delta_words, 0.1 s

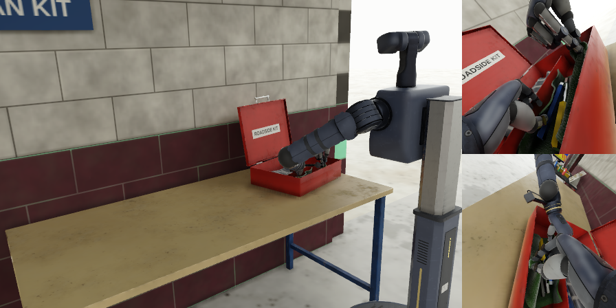R 473 583 1932, 5 99 -9, -86 -1 -51, 0, tips 15 41 125, 22 55 126, 7 45 63, -10 43 56, -22 42 51. L 338 646 1933, 5 88 47, -10 48 -87, 10, tips 15 -29 125, 15 -65 126, 7 -43 74, -9 -40 66, -21 -39 60. Base. Camera 697, -1 25 97, 100 4 0

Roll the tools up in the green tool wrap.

R near 1 open 1t501519492i498481492m500500500r500500500l500500500 L right 0 close 3t500497500i500503500m500500500r500500499l500500500 B500500500
